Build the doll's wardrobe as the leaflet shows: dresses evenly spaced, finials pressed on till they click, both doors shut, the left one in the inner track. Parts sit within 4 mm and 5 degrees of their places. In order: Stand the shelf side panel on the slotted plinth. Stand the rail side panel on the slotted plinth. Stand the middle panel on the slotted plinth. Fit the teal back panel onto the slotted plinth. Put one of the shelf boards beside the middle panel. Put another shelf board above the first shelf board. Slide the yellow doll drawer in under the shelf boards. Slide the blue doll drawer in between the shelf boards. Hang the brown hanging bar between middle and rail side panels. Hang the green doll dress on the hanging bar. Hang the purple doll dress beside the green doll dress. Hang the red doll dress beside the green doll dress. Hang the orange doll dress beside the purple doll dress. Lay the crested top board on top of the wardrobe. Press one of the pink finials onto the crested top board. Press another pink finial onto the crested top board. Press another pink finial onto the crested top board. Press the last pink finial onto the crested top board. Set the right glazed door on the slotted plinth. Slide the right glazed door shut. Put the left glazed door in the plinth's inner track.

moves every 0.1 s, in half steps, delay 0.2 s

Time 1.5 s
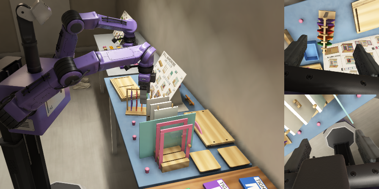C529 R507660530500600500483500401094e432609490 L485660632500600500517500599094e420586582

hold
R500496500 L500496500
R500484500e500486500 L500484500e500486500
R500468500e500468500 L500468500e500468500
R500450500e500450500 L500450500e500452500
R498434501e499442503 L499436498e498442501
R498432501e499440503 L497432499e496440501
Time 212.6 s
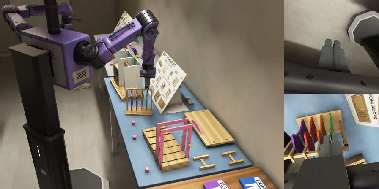C529 R511700630499600499600501493004e508583574 L375657722500600500542500409005e301599681

R505482566499498498500
R503470573500494500500
R501442578500478500500e493504523
R495416578500462500500
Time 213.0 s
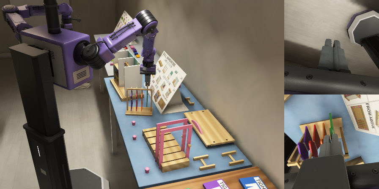C529 R512698639500600499600500494004e507585579 L375657722500600500542500409005e301599681

R481390576502442499500
R465378567502428499500
R440388548503422501500
R413408525501422502500e487474487
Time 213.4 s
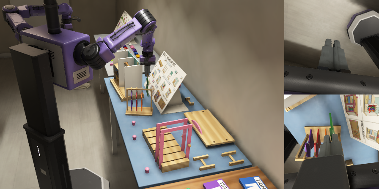C529 R511686651500600499599500514004e505584582 L375657722500600500542500409005e301600681

R382438500501424502500e489474485
R356464479500424500500e487474487
R339486472500420500500e484478501
R330498477500418500500e479484520
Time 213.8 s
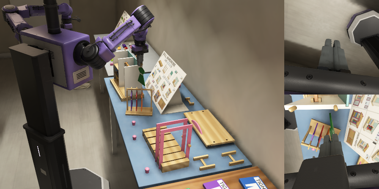C529 R497672655500600500585500553004e503580580 L375657722500600500542500409005e301599681

R335508499501414502500
R343518523499412503500
R359532556499412503500
R374544583501412502500e458552620
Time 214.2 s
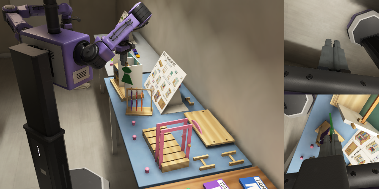C529 R471671652501600500553500585004e500576582 L375657722500600500542500409005e301599681

R405554600501416502500e463572616
R439558607503420503500
R488556601503424501500
R530550589503430501500
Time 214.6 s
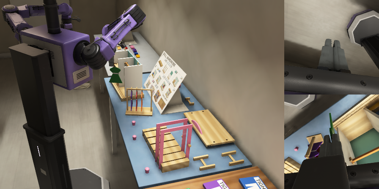C529 R453677663500600499509501600004e493582599 L375657722500600500542500409005e301599681

R564540571503444501500
R584530556503460501500
R586520543e523548501
R576514531
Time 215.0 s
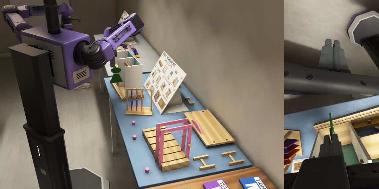C529 R456685677500600500473500596004e491595609 L375657722500600500542500409005e301600681

R553508518
hold
R511502502499498498500
hold
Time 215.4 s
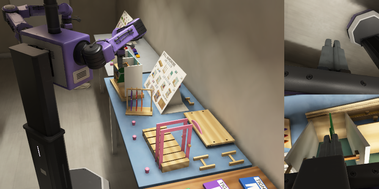C529 R467687682499600500467499594004e495601609 L375657722500600500542500409005e301599681

hold
R500500500500500500500
hold
R500500500500502500500
R502500499
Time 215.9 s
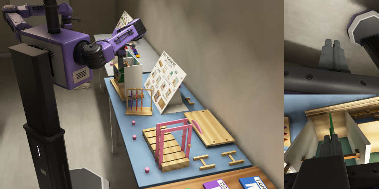C529 R467687682500600500466500594004e495602609 L375657722500600500542500409005e301599681

R514502504
R528500507
R540500512
R542500513502500499500
R531500511
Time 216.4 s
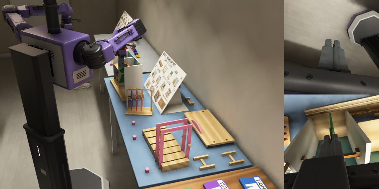C529 R469687683500600500467500594004e495602609 L375657722500600500542500409005e301599681

R519502506
R507504502
R503508501
R500512500
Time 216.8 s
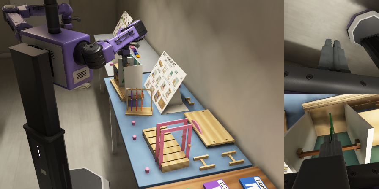C529 R474687684500600501467500594004e496603608 L375657722500600500542500409005e301599681

R500514500
hold
hold
hold
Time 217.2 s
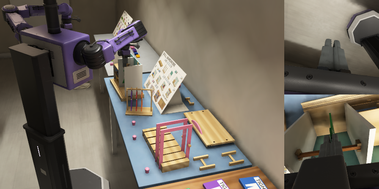C529 R475689685500600501467499594004e495604609 L375657722500600500542500409005e301599681

hold
R500500500500500500510
R500500500500500500508
hold
hold
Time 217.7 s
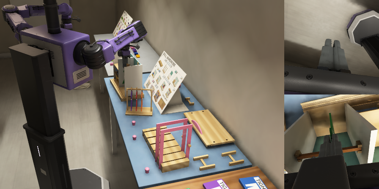C529 R475690685500600501467499594014e495604609 L375657722500600500542500409005e301599681

hold
hold
R495488497
R490474495
R485454494
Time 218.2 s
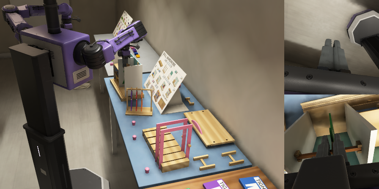C529 R475690685500600501467499594012e495604609 L375657722500600500542500409005e301599681

R487436494e501470489
R492422494500506500500
R496414493500514500500
R501424485500530500500
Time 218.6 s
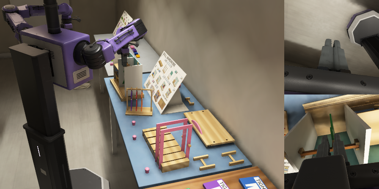C529 R473684684500600501467499594012e495601608 L375657722500600500542500409005e301599681

R502438476498546501508
R509452457498564501500
R516460440498578501500e512444447
R522470421500586500500e519442432
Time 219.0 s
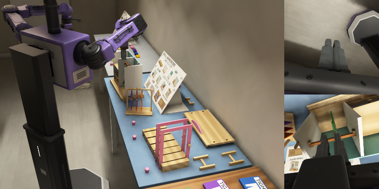C529 R472672682500600501479499598021e495593604 L375657722500600500542500409005e301599681

R524480408500588500500e521444423
R527494398498590501500e519448418
R528506396498590501500
R528520396498590501500
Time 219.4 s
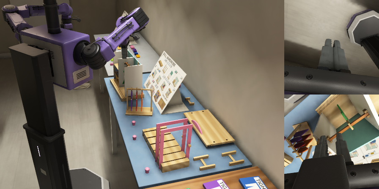C529 R475667672501600501521499598020e498584595 L375657722500600500542500409005e301599681

R527532398498590501500
R526544403498590501500e507472439
R524556408498590501500e504480450
R521568413500588500500
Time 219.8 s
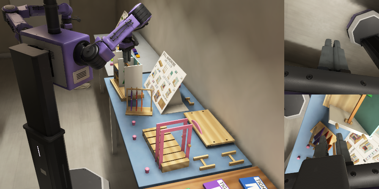C529 R480669656501600500564499577020e500577583 L375657722500600500542500409005e301600681

R521580417500588500500
R520586422500586500500
R520586428498582501500
R516574440498566501500e496498512
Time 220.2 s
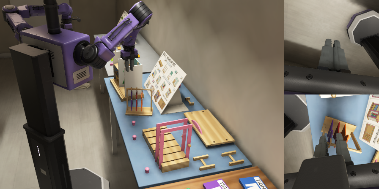C529 R484678642500600500592500538020e500574576 L375657722500600500542500409005e301600681

R512558454500550500500e498502511
R507536472500530500500
hold
hold
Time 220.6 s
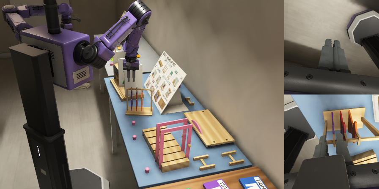C529 R487691632500600500600500500020e499574577 L375657722500600500542500409005e301599681

hold
R499500498
hold
R499502498
R500518500
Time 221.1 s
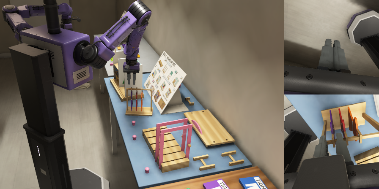C529 R487693631500600500600500493020e499574578 L375657722500600500542500409005e301600681

R500536500
R501550502498500501500
R501554502
R501540502
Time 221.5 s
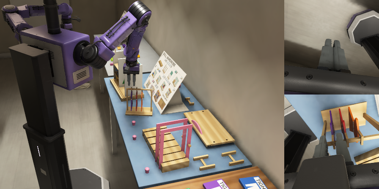C529 R487696630500600499600500493020e499575579 L375657722500600500542500409005e301600681

R500524500
hold
hold
hold
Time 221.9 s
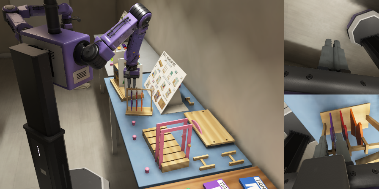C529 R487702631499600499600500493020e500578585 L375657722500600500542500409005e301600681

R500500500500498500480
hold
hold
R500500500500500500500
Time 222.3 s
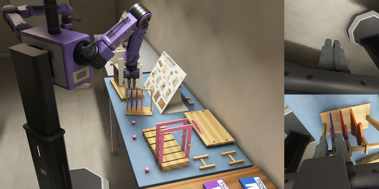C529 R487702631500600499600500494006e499578585 L375657722500600500542500409005e301600681

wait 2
R502490499
R501482502
R502480512
R501486527
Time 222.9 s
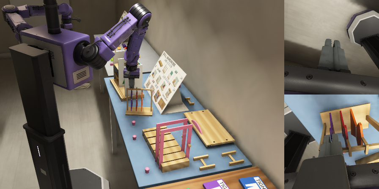C529 R487702631500600499600500494004e500578585 L375657722500600500542500409005e301600681

R503492541e503514516
R503492554e504518520
R504484562
R503472565500496500500
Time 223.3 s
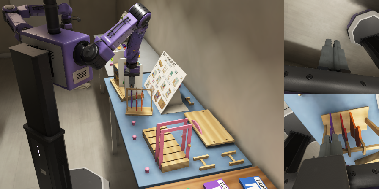C529 R487700635500600498600500494004e499578585 L375657722500600500542500409005e301600681

R498446558502488499500
R493420547502476499500
R484386533502462499500e495468461
R480358523500452500500e496462444
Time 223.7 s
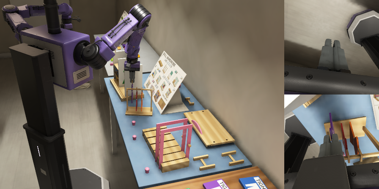C529 R488695644500600499600500497004e499580588 L375657722500600500542500409005e301599681

R478340516501442502500e497462434
R479330511499438503500e495464434
R482326510499432503500e492470439
R483328512498428501500e492474452
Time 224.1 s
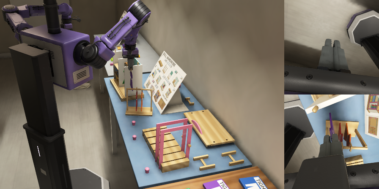C529 R485673648500600500597500522004e499574580 L375657722500600500542500409005e301599681

R484344522500424500500
R482366535500422500500
R475398557500420500500
R464428575500418500500
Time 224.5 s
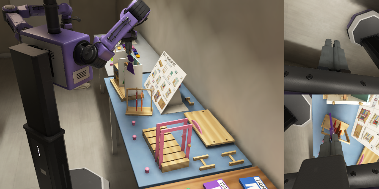C529 R482647651500600499582500557004e498570572 L375657722500600500542500409005e301599681

R449464593500418500500
R436498600501418502500e480534604
R425536591501420502500e484546603
R419572572501422502500
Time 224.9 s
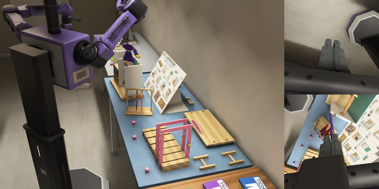C529 R476636662500600499550501587004e495570579 L375657722500600500542500409005e301599681

R422608545503428501500
R429636522503432501500
R448658503503438501500e521576550
R466668494501442502500e527584542
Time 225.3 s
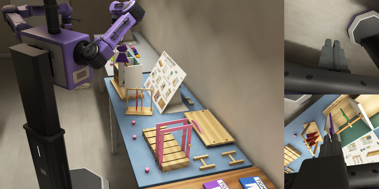C529 R464647673500600499511501599004e492577594 L375657722500600500542500409005e301600681

R487666492501446502500e529588535
R505654496501452502500e527588529
R528624503502464499500e525578517
R547592509502474499500e523564507
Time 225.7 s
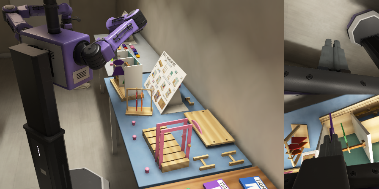C529 R459672673500600499480501598004e495589602 L375657722500600500542500409005e301599681

R560556516
R558530516
R544514513
hold
